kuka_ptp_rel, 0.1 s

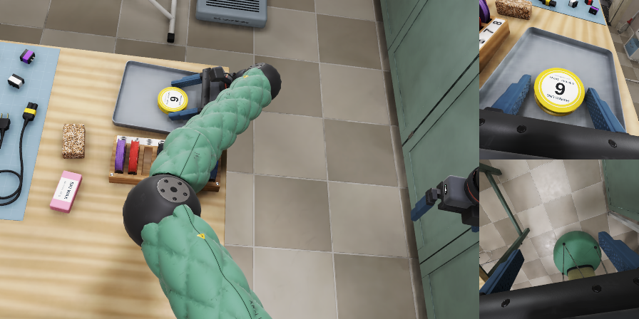R joints 80 24 -76 114 -95 103 -92, 639 60 209, 0 0 -100, 0 -100 0, 110. L joints 81 42 -105 65 41 -103 -55, 918 609 19, -10 87 -48, 99 11 0, 80. Torso joints 650. Camera 165 553 1100, 50 -9 -86, 12 -98 17

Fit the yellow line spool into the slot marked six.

L: GRIP(67.0)
